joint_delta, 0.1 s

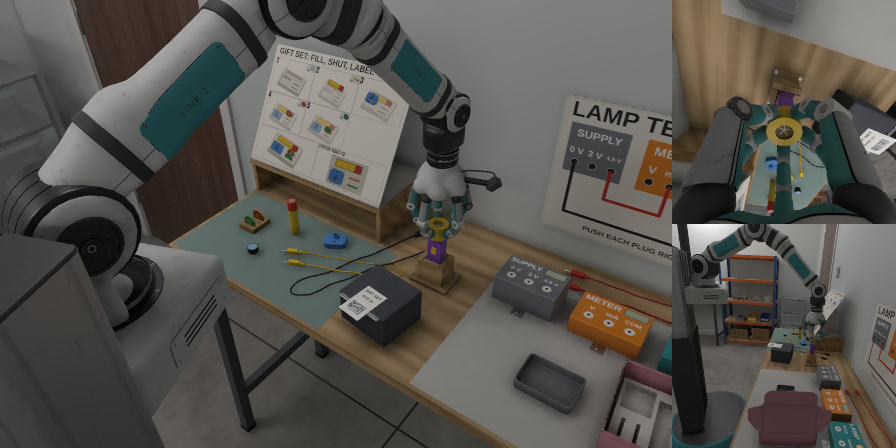R joints 32 54 81 0 45 -151, 591 -326 944, 0 -1 -100, -50 87 0, 36, tips 0 -26 146, 25 -7 146, 15 21 146, -16 21 146, -24 -8 146. Torso joints 809. Camera -288 -437 1601, 75 28 -59, 31 -95 -6

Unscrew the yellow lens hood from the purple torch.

R500501499500500364485t500509497i488503494m493490495r508490495l512504494
